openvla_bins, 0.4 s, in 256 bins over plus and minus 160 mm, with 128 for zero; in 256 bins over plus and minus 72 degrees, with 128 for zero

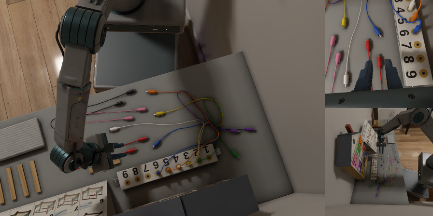R -133 137 1206, 57 1 82, 27 94 -21, 21. Camera 1309, -1 -21 -98

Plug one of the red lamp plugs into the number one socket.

130 129 138 127 126 126 48
